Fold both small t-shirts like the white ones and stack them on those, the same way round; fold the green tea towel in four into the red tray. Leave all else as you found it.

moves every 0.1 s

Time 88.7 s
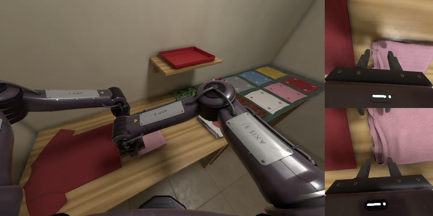C545 R466645309489597524591500541045e540548301 L453646336500600500591500541047e406540291 E500545

hold
R501501503503500501500
R501503508506500503500
R502506513509500504500
R502508515510500505500
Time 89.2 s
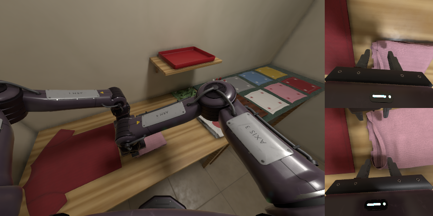C545 R466647312486594531591500541045e541549302 L453646336500600500591500541047e406540291 E500545

R502511513507500504500
R501514510
R499514505
R495512499
R489507495
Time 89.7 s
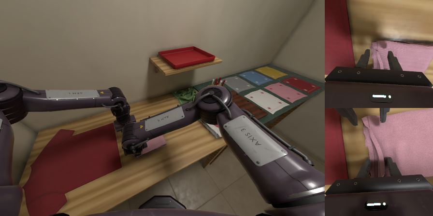C545 R465654317483591537591500541045e540553301 L453646336500600500591500541047e406540291 E500545

R485502492
R482500490e489515496
R482499490e490520495
R485499491e490519494
R487497492e493517495
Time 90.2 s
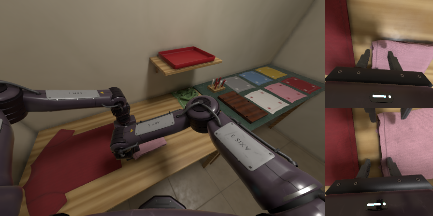C545 R456655313483591537591500541045e534561299 L453646336500600500591500541047e406540291 E500545

R493491493e498513497
R500485493499500500500e502503500
R507483494498500499500e506496503
R513485495496500498503e508493504
R516488497495500498500e512494505
